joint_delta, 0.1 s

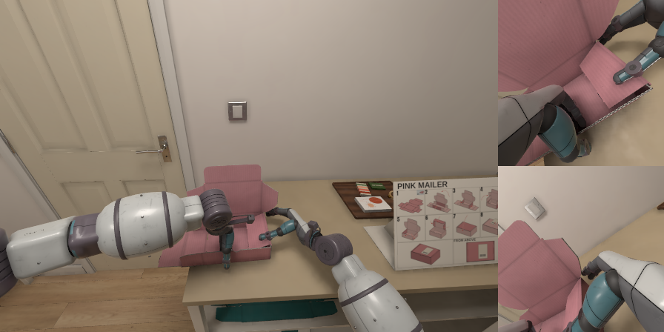R joints 28 26 -9 108 51 -38 55, 729 -150 874, 31 88 -36, 94 -35 -5, 119, tips 25 -10 152, 30 128 154, 6 130 155. L joints 95 32 -91 104 57 -80 73, 641 8 826, -38 2 -92, -92 3 38, 29, tips 22 -26 153, 30 -74 153, 6 -78 152. Torso joints 472. Base. Camera 207 -12 1456, 85 -11 -52, -13 -99 0

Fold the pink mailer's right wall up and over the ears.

R499501497493505515484497t486503499i500501500m500500500 L525505515520536469502530t500510500i500474502m500478502 B500500500
